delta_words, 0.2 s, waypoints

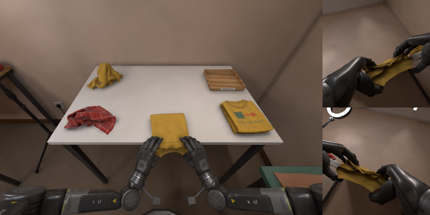R 102 587 307, -45 44 78, -8 -89 45, 59, tips 15 17 124, 21 93 125, 4 89 125, -13 87 122, -28 81 109. L -10 588 306, 45 44 78, -8 89 -45, 57, tips 15 -19 124, 21 -94 126, 4 -90 125, -13 -90 121, -27 -80 110. Base. Head 0 42. Camera 1348, 0 72 70, 100 0 0

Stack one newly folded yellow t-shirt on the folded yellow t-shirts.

R away 1 tipaway 0 close 1t500501500i500500500m500503500r500503500l500495500 L left 1 away 1 tipnear 1 open 2t500499500i500503500m500498500r500499500l500503500 B500500500 E499500
